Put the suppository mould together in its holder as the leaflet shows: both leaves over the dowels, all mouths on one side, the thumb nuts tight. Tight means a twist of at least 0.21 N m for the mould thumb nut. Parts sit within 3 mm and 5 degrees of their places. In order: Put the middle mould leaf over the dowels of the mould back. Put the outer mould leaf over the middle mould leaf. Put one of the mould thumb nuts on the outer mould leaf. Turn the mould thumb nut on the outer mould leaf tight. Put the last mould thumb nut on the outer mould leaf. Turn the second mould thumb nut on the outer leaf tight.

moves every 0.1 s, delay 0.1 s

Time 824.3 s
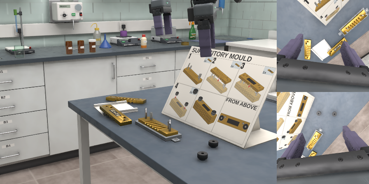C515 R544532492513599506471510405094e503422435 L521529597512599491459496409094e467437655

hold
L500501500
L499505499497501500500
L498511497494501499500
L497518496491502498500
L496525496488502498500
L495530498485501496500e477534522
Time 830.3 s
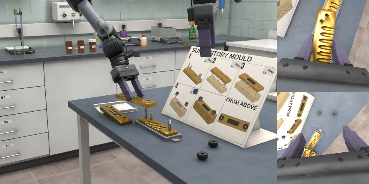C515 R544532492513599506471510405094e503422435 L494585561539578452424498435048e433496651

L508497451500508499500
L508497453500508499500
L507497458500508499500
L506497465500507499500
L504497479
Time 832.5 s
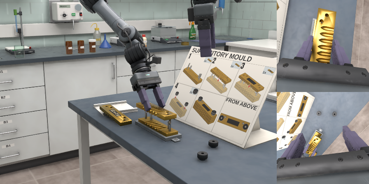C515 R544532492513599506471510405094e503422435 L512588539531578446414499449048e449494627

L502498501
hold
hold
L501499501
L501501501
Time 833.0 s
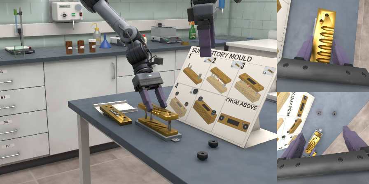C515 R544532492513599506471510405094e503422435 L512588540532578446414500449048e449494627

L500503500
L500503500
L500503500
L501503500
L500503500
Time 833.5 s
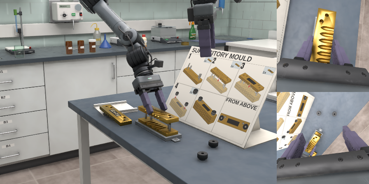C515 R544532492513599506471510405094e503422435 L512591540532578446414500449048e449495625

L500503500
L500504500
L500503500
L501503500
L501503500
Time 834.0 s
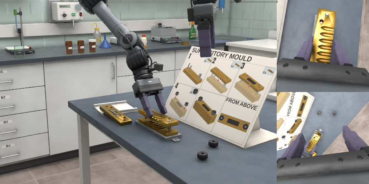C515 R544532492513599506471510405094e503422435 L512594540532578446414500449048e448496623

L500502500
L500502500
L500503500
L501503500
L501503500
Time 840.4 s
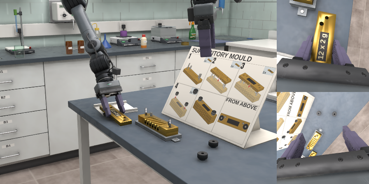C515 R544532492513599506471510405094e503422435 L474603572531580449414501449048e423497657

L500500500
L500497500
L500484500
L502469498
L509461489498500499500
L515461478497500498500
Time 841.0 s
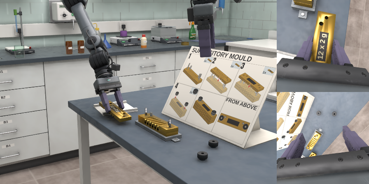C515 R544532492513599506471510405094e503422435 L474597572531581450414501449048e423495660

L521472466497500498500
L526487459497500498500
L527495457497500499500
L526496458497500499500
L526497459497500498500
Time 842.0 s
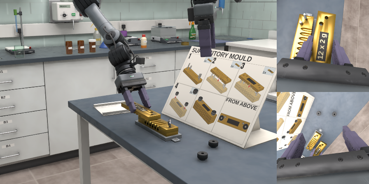C515 R544532492513599506471510405094e503422435 L499586531535574442414500449048e442499629

hold
hold
L516498509
L531500518
L535502521
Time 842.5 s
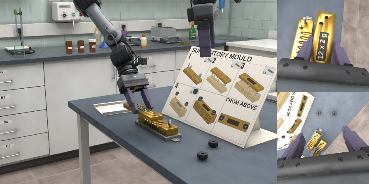C515 R543532492513599506471510405094e503422435 L504587533534574442414500449048e445497629

L525504515
L512502508
L504499504
L501498501
hold
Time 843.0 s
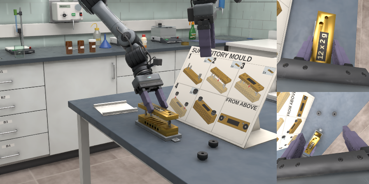C515 R544532492513599506471510405094e503422435 L513589539535574442414500449048e447496627

L500498500
L500500500
L500502501
L500503500
L501503501
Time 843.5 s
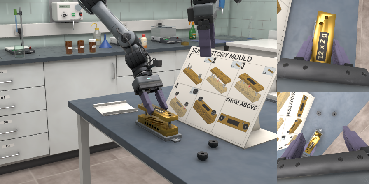C515 R544532492513599506471510405094e503422435 L513590539535574442414500449048e447496626

L501503500
L501503500
L500503500
L500503500
L500503501
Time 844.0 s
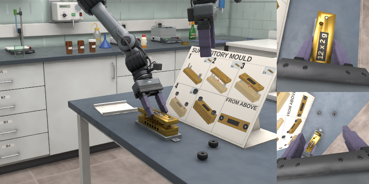C515 R544532492513599506471510405094e503422435 L513593539535574442414500449048e447497624

L500503501
L500503501
L500503501
L500503501
L500503501
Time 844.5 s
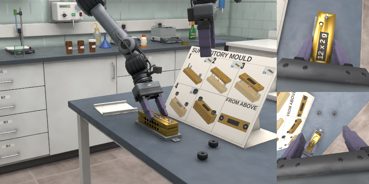C515 R544532492513599506471510405094e503422435 L513596539535574442414500449048e447498621

L500501501
L500501501500500500500
hold
hold
L500498501
hold
L500498500
hold
L500498501
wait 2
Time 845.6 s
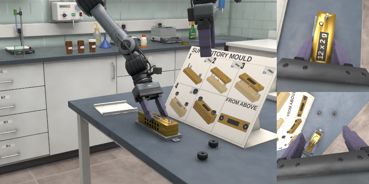C515 R544532492513599506471510405094e503422435 L513596539535574442414500449048e447498621

hold
L500500500500500500516
hold
hold
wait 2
L500500501
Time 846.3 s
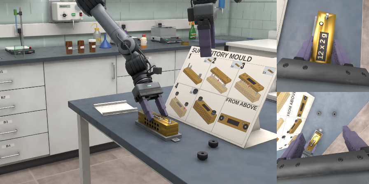C515 R544532492513599506471510405094e503422435 L513596539535574442414500449062e447498621

L500497502
L498487504
L496476508500497500500
L492471518500488500500
L487470526500480500500
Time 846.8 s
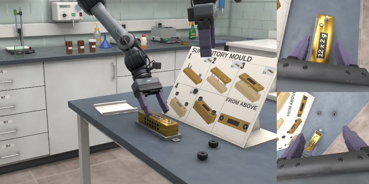C515 R544532492513599506471510405094e503422435 L512590541536574443415500447064e446497628

L481477534500477501500
L478485539500476500500
L477490542500475500500
L476492542500475500500
L476493542500476500500
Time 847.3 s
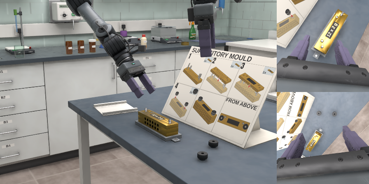C515 R544532492513599506471510405094e503422435 L502578560556574463445500417064e429499650

L475493543500476500500
L475493544500476500500
L475493543500476500500
L475493543500475500500
L474494543501475500500
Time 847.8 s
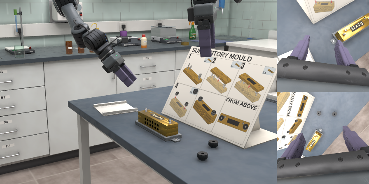C515 R544532492513599507471510405094e503422435 L487573586567574494492499400064e409499661

L473493543501476500500
L475494540501478500500
L485498524501487500500
hold
hold
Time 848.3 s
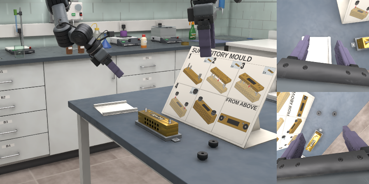C515 R544532492513599506471510405094e503422435 L476570604564575517526500403064e404499662

hold
L500500500500499500500
B495496504
L500500500 B488490510
B481483517
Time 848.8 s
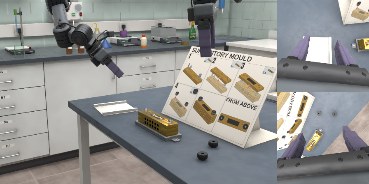C515 R544532492513599507471510405094e504422433 L476570603564575518528500404064e402499659

B474476524
B467470530
B462466534
B458462538
B455458541
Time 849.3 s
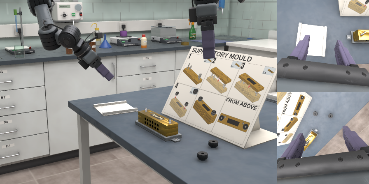C515 R543532485512599508480510402094e509422423 L465570589562575524536500407064e387499639

B453456543
B452456544
B452456545
B453457543
B456459541
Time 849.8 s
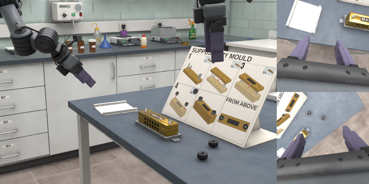C515 R544532471510599510499510400094e523422403 L448570559556575535553500415064e361499590

B459462538
B463467533
B469472528
B476478522
B482484516
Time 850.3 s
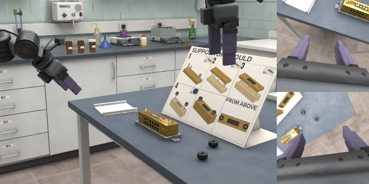C515 R546532462509599511511510401094e532422393 L440570537552575542563500422064e351499562

B489491510
hold
hold
hold
hold
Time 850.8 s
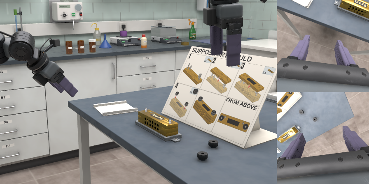C515 R547532460509599511514510402094e535422391 L438570532550575544565500424064e348499553

hold
hold
hold
R500502500500499500500
R500506500500497501500
R500512500500495501500
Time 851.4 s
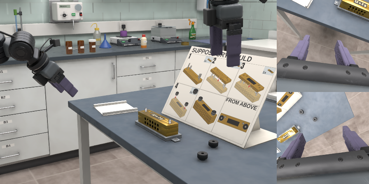C515 R547533460508599511516510402094e535423391 L438570532550575544565500424064e348499553

R500518501500492501500e501519498
R499524501500488502500e501524499
R497529503501485502500e502526502 Le500502499
R495534504500483502500
R493536507500480502500
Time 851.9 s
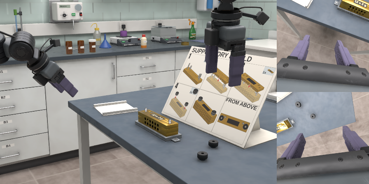C515 R546547461502599513539511409094e536436392 L438570532550575544565500424064e348499553

R490540508500476502500e503532512
R489542511500473501500e504532518
R488542515501470500500e504532522
R487541515500468500500e504530526
R488538515499467499500e504527530
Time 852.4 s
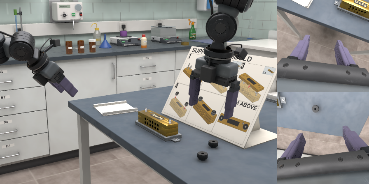C515 R540571467492599511580513442094e538454403 L438570532550575544565500424064e348500553

R491534517500466498500e504523533
R494531517500466497500e503519534
R498526516499467496500e503514534
R501521515498469495500e502511533
R505517514499472495500e501508529
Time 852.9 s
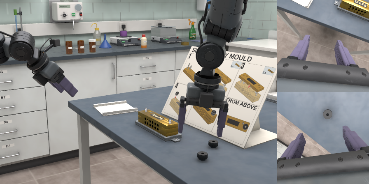C515 R537586476493600505600508496094e540463418 L438570532550575544566500424064e348499553

R507513512499476495500e501505526
R508509510498480496500e501502523
R507505509498484497500
R505503506499489498500
R502502502500495499500
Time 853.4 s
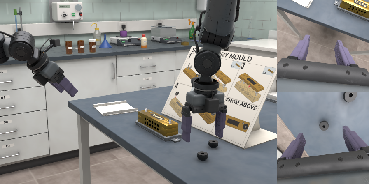C515 R541592482499600500593501537094e540466432 L438570532550575544565500424064e348499553

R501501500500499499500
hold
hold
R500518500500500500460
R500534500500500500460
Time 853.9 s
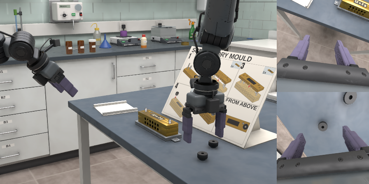C515 R542595482500600500593500538094e539468434 L438570532550575544565500424064e348499553

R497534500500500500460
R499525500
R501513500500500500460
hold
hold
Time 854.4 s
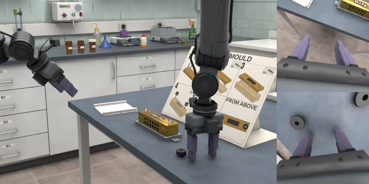C515 R541606482500600499593500538046e535475439 L438570532550575544565500424064e348499553

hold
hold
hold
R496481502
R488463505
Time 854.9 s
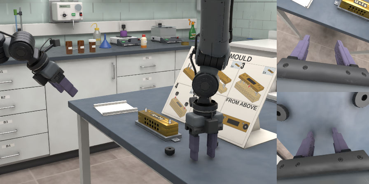C515 R540603482500600500592500538046e536473438 L438570532550575544565500424064e348499553

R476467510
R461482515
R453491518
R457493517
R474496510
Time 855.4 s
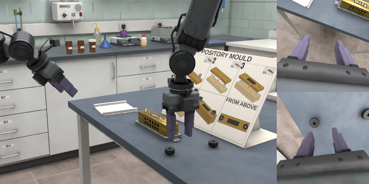C515 R521592490500600500593500538046e538471439 L438570532550575544565500424064e348499553

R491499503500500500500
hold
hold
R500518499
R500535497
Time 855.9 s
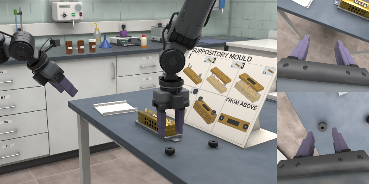C515 R519595491500600500593500538046e536473440 L438570532550575544565500424064e348499553

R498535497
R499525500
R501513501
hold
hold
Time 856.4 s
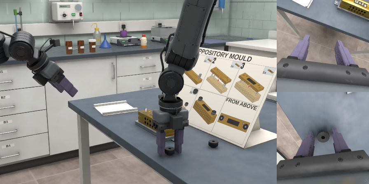C515 R519607491500600500593500538046e532480444 L438570532550575544565500424064e348499553

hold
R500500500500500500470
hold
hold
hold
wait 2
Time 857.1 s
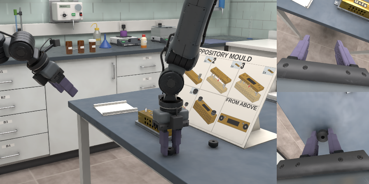C515 R519606490500600500593500538026e532479444 L438570532550575544565500424064e348499553

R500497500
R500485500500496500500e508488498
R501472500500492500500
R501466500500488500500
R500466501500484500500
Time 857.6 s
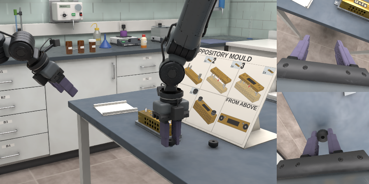C515 R519596491500600500588500548026e537472441 L438570532550575544565500424064e348499553

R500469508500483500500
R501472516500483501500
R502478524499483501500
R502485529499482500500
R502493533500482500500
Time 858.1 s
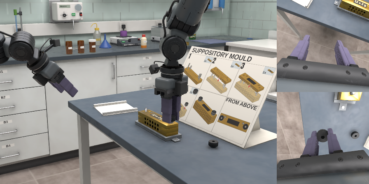C515 R520582501500600500566500575026e540465447 L438570532550575544565500424064e348499553

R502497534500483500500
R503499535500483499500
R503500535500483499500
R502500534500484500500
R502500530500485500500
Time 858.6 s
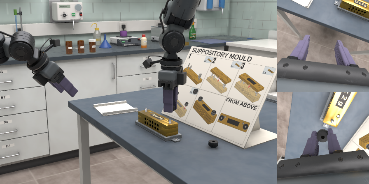C515 R521582520500600500538500592026e535465464 L438570532550575544565500424064e348499553

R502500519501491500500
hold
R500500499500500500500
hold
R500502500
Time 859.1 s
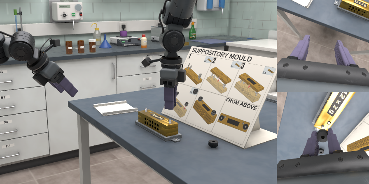C515 R522581524500600500531500595026e533465468 L438570532550575544565500424064e348499553

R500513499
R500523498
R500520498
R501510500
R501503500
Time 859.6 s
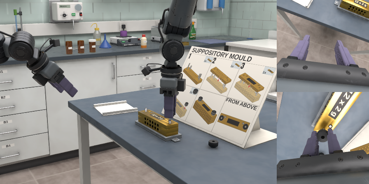C515 R522589524500600500531500595026e530470470 L438570532550575544565500424064e348499553

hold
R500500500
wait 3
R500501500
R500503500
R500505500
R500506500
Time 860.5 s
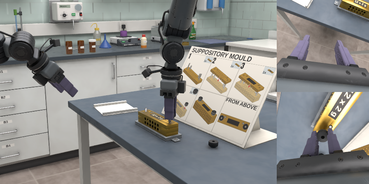C515 R522591524500600500531500595026e529470470 L438570532550575544565500424064e348499553

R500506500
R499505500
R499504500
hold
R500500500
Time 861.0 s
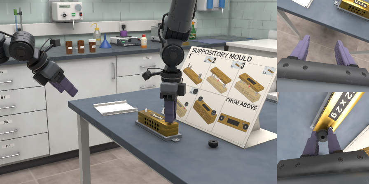C515 R522592524500600500531500595026e528472471 L438570532550575544565500424064e348499553

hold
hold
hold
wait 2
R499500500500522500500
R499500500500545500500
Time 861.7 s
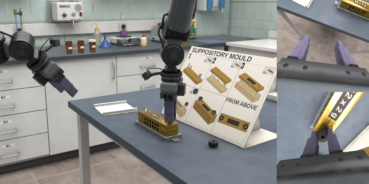C515 R522592524500600500535500593025e528471471 L438570532550575544565500424064e348499553

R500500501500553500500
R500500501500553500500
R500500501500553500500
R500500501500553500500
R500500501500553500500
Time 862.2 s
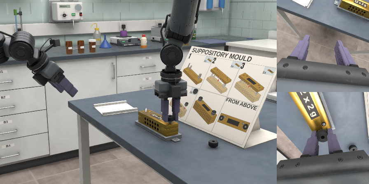C515 R522593524500600500598500520025e526478465 L438570532550575544565500424064e348499553

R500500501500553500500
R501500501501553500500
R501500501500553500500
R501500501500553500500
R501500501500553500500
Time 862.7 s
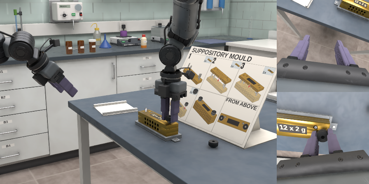C515 R521593524500600500560500420025e523486460 L438570532550575544565500424064e348499553

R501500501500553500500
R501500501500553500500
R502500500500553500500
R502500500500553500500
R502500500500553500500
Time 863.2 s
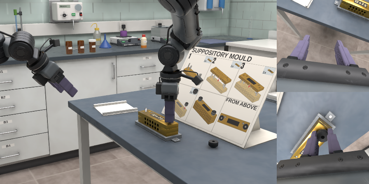C515 R521593524500600500463500407025e518492456 L438570532550575544565500424064e348499553

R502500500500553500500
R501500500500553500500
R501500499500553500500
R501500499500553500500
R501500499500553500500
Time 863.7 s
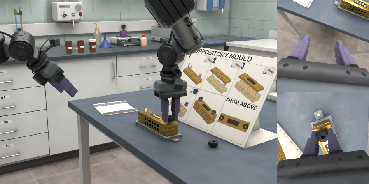C515 R521593524500600500401500484025e511499453 L438570532550575544565500424064e348499553

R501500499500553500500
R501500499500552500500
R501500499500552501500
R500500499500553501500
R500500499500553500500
